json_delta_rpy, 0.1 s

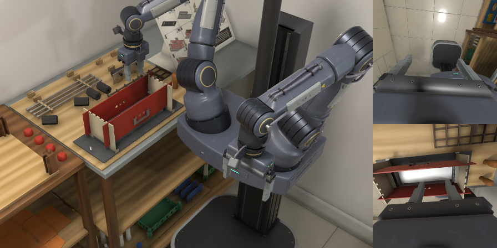R 141 -425 201, 0 -3 -100, -100 1 0, 50. L 385 222 276, 0 0 -100, 0 -100 0, 110. Base. Camera 1134 625 1178, -59 -48 -64, -64 77 2

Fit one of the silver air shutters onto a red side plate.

{"right": {"position": {"x": -10.9, "y": -18.6, "z": -7.9}, "rotation": {"roll": 0.2, "pitch": 0.1, "yaw": 0.0}, "grip": 0.27}}
